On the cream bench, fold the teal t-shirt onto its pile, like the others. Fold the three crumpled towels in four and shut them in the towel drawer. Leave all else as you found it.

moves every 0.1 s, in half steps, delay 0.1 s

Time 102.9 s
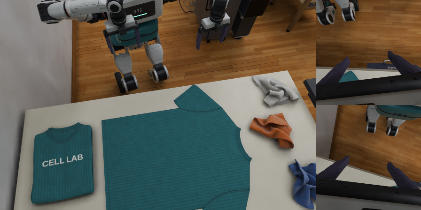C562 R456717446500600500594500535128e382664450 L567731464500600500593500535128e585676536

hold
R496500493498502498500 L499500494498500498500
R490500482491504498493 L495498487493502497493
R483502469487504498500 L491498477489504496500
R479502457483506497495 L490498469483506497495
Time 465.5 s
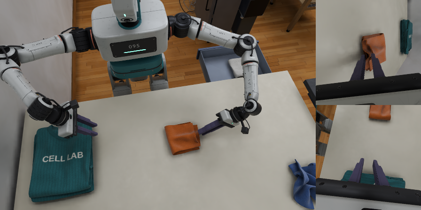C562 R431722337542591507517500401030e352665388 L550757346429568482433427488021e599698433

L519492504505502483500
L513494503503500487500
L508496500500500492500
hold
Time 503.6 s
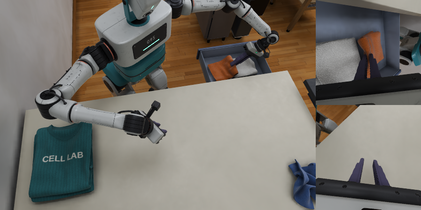C562 R501722338532591528567500426030e408666339 L612782467438577489424437487009e593699506

L500512498
L500516500500500498500
L500518500
L500518502
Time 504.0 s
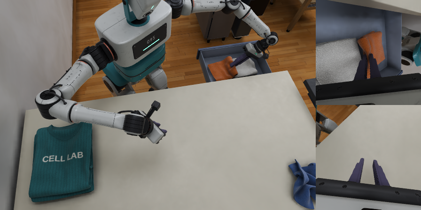C562 R501722338532591528567500426030e408666339 L612785467438578489423437487009e593701506

L500518500
L498516500502500498500
L498514498
L498510500500500498500
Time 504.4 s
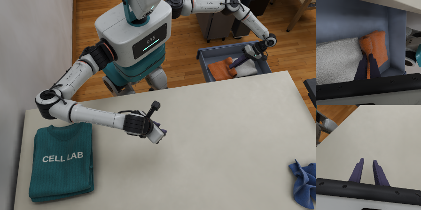C562 R501722338532591528567500426030e408666339 L612789467439578490423438487009e593702505

hold
L500502500
hold
hold
hold
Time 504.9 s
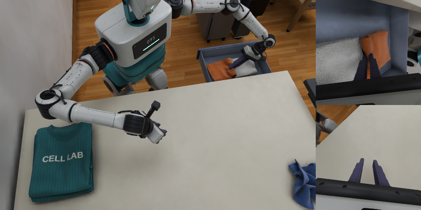C562 R501722338532591528567500426030e408666339 L611790467439579489422438487009e593702505

L498496498500500500517
L494494499
L492492500
L492492500
L496496499
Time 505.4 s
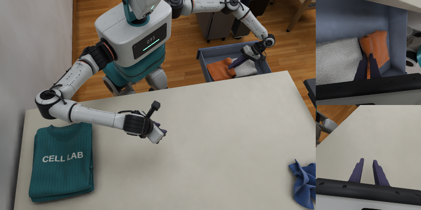C562 R501722338532591528567500426030e408666339 L610788467439579489422438487014e593701507

L502498500
L508494500501500496500
L515488503502500491500
L521480504503500487500
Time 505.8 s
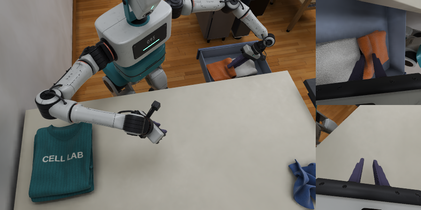C562 R501722338532591528567500426030e408666339 L611787467441580490421440486026e593699509

L523474503503500483500
L521470504502500479500e495462534
L519468504503500477500e490466539
L517464503503500477500
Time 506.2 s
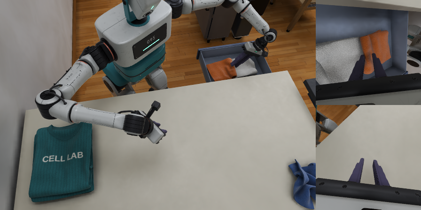C562 R501722338532591528567500426030e408666339 L616781468453588492413452485026e591693516

L513462502504500479503
L508460500504500481500
L506458501504500481506
L505456503505500483500
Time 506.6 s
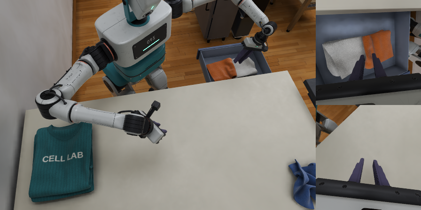C562 R501722338532591528567500426030e408666339 L618773468468595494407468484032e588689524

L505454503503500483500
L504454501503500485500
L502456502503500487503
L504464499502500489500
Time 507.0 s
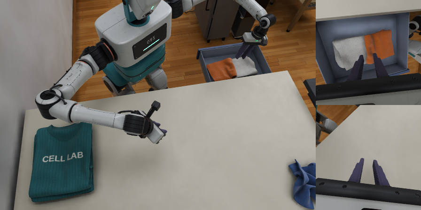C562 R501722338532591528567500426030e408666339 L619761469482598497403482483035e585688530

L502472500502500491500
L502486502
L500496500
L500500500500500500500
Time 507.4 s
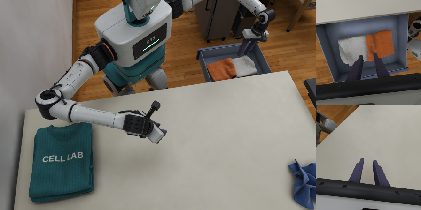C562 R501722338532591528567500426030e408666339 L620757469486599498402486483035e584688530

hold
hold
L502502502500494500500
L504502501502486500500
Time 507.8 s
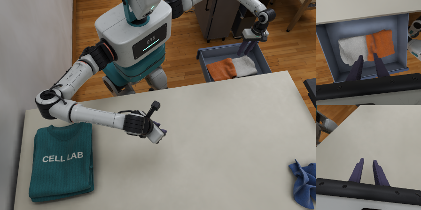C562 R501722338532591528567500426030e408666339 L620757469487599497403486481035e584688531

L507500503502478500500
L507500505504472499500
L508502509504466499500
L510502508504464499500
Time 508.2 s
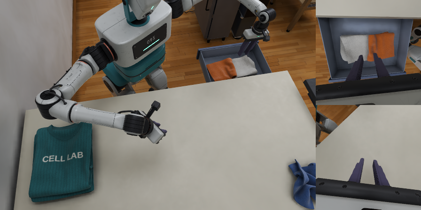C562 R501722338532591528567500426030e408666339 L621757470487599497407487464035e584688531

L512502508504466497500
L511502506504466497500
L509502506504464499500
L510504508504464499500
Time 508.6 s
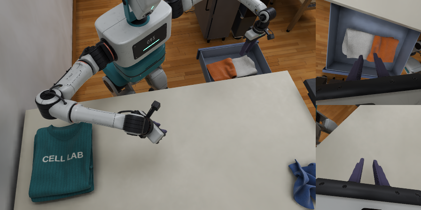C562 R501722338532591528567500426030e408666339 L624758471489599497420490440035e584689532

L510504510504464499500
L510504510505464497500
L510504510505464497500
L510504508504466499500
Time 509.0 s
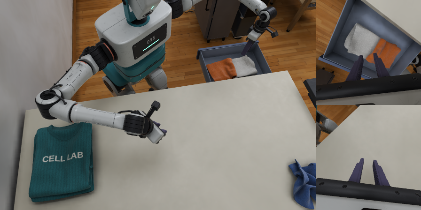C562 R501722338532591528567500426030e408666339 L626759473492600498443494418035e583689532

L510504510504466499500e500496498
L510504510504464497500e496494503
L510504510504464497500
L510506510504464499500
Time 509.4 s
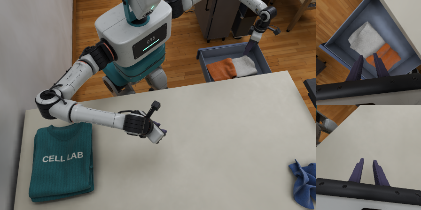C562 R501722338532591528567500426030e408666339 L628760475493600498464496407035e583688533

L510506510504464499500
L510506510504466499500
L510506510502466502500
L508506509500466502500
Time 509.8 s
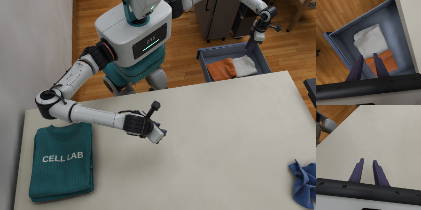C562 R501722338532591528567500426030e408666339 L631761478494600499491499400035e583689533

L508506509499464504500
L508506511495464507500
L510508508495466507500
L510510508495466505500
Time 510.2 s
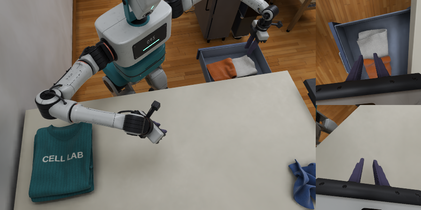C562 R501722338532591528567500426030e408666339 L632763480490599495518497402035e583689533

L508510509495466505500
L508510511495466507500
L510512510495466507500
L508512511495464507500
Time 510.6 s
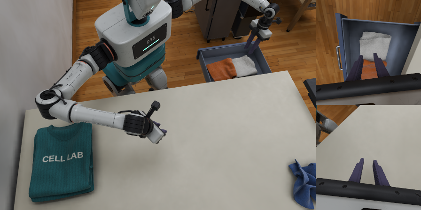C562 R501722338532591528567500426030e408666339 L634765482487599489544495410035e582690534

L509512513495464507500
L510514510495466505500
L510514510495466505500
L509514513495466507500
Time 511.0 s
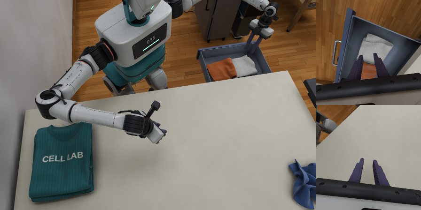C562 R501722338532591528567500426030e408666339 L636768484487597481567495426035e581691535

L511516512495466507500
L511516512495464507500
L511516512495464507500
L511516512495466505500
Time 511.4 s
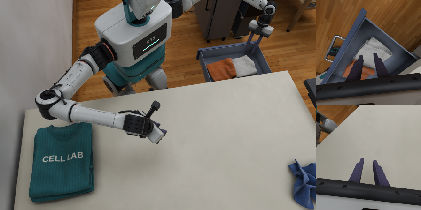C562 R501722338532591528567500426030e408666339 L639772487487595473586497450035e581692536

L511516512495468505500
L511514512497470505500
L508512509497476505500
L505508505496484503500
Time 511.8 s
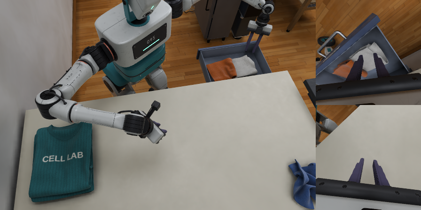C562 R501722338532591528567500426030e408666339 L641775489490594468595499468035e580693538

L503504504498492502500
hold
hold
hold
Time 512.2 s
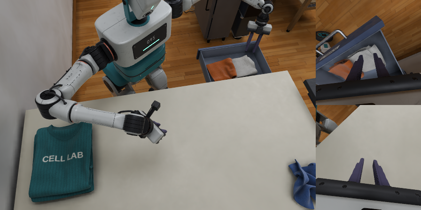C562 R501722338532591528567500426030e408666339 L642775490490594467596500474035e580693538

hold
L500492500502506498500
L500482500505514497500
L502474500507520496500
L504468497509526494500
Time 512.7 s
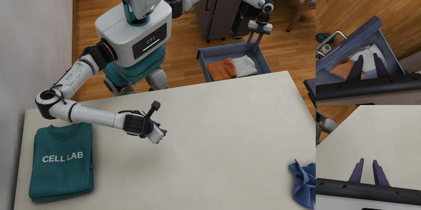C562 R501722338532591528567500426030e408666339 L642773490490595470594500467035e580692537

L504464497511532494500
L502462500511534496500
Re502500500 L502462502511534496500e511484483
L504464501511534494500e507484486
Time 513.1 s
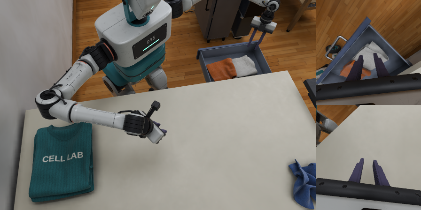C562 R501722338532591528567500426030e408666339 L642765490488597480584499445035e583690534

L505464503510532490500e503490495
L503468504508532488500
L505468505505532487500
L507468503505532485500
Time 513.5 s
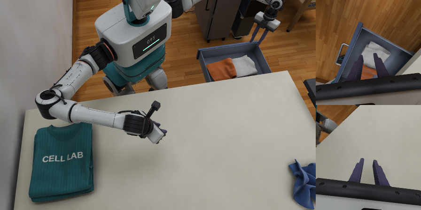C562 R501722338532591528567500426030e408666339 L643757491492599489567497426035e582689534

L507470503507532484500
L507470503507532484500
L507470503505532485500
L507470505505530485500
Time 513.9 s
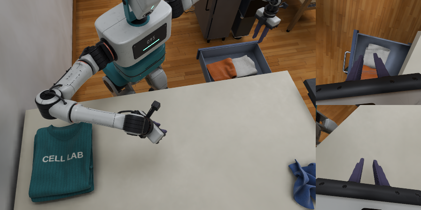C562 R501722338532591528567500426030e408666339 L645749491504600495543494410035e580689537

L507472505505530487500
L507472503505532487500
L507474503505532485500
L505474505505532485500
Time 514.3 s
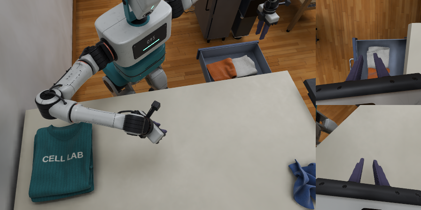C562 R501722338532591528567500426030e408666339 L646744492513599497522494403035e578690540

L505474505505532485500
L507476505505532485500
L507478503505530485500
L505480505505526487500
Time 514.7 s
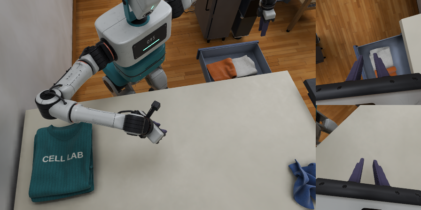C562 R501722338532591528567500426030e408666339 L648737493525597496494497400035e575692543

L505484503504520489500
L502490502503516493500
L502496502
hold
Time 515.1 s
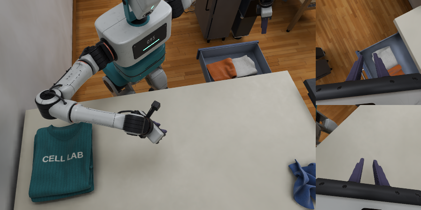C562 R501722338532591528567500426030e408666339 L648735494530595495482500402035e574693545

hold
hold
B500500498
B500500491
B500500482
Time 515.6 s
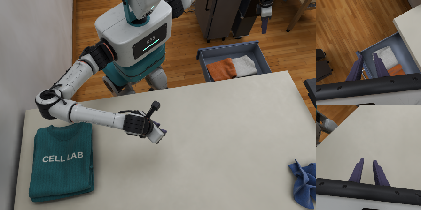C562 R501722338532591528567500425030e406666340 L649735493530595495482500402035e575693543

B500500472
R498500498 L500498498 B500500463
B500500454
L500500498 B500500447
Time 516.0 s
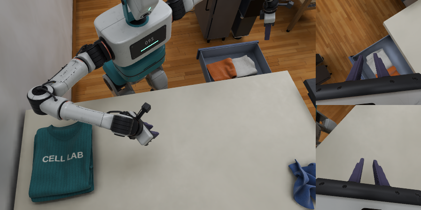C562 R489722335534591525559500419030e394666347 L651735475529595492473500404035e584693531

L500500498 B500500440
L500500498500502500500 B500500435
R498500500 B500500430
L500500498 B500500425
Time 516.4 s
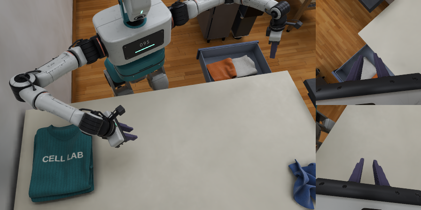C562 R461722332539591517540500408030e372666364 L650735434527595485452500412035e595693505

B500500422
B500500421
B500500421
B500500422
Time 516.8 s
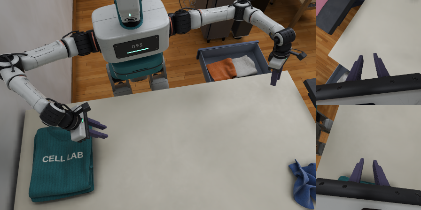C562 R434722336542591508520500402030e352666389 L640735395523595480434500425035e603693472

B500500424
B500500427
B500500431
B500500436
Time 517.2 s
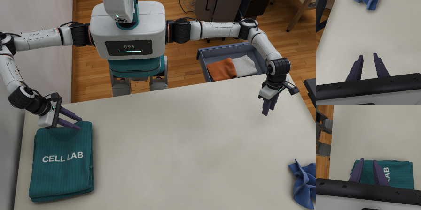C562 R406722347543590498497500400030e339666416 L620735356518595475419500442035e602693440

B500500443
B500500450
R502500500 L502500502 B500500458
B500500466
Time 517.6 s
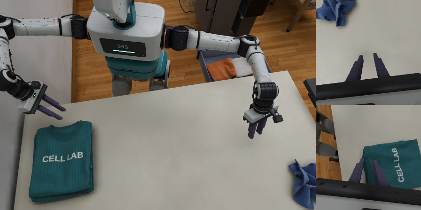C562 R386722359541590490478500402030e333666437 L599735329513595473409500458035e597693419

L502500502 B500500475
B500500485
R502500498 L502500502 B500500494
hold
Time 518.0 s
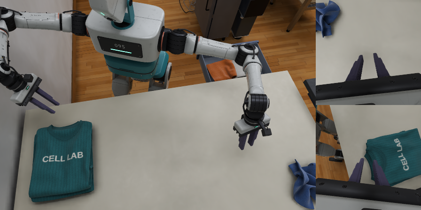C562 R381722364541591488473500404030e333666443 L592735323512595472407500463035e595693413

R502500500
hold
hold
L517502494498500498500
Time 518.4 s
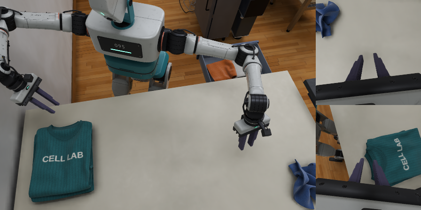C562 R382722363541591489473500404030e333666443 L592735323512595471407500463035e595693413

L536504487
L553506481495498497500
L567510476493498495500
L576514474491498494500
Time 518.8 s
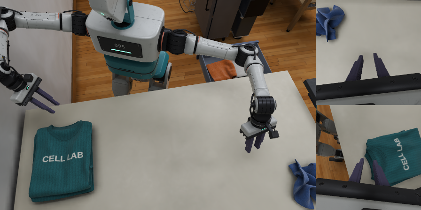C562 R382722363541591488473500404030e333666443 L603736319514594469408501462035e595693412

L580518472491498494500
L580522472491498494500
L580524474490498492500
L581524475490498492500
